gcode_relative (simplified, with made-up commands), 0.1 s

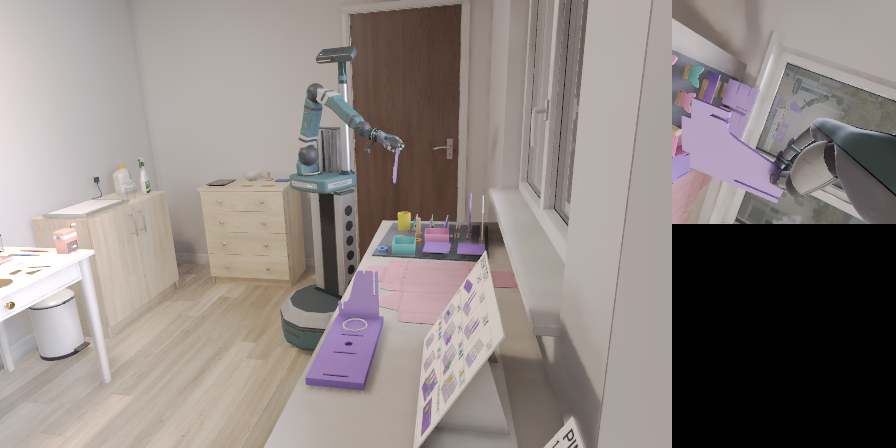R 39 605 384, 52 75 -41, -81 58 3, 0, tips 15 38 124, 21 52 125, 4 53 125. Base. Camera 1736 1968 669, -66 -70 -28, -72 70 -5

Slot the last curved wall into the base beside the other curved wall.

M100 (base) 19.7 0.1 0.9
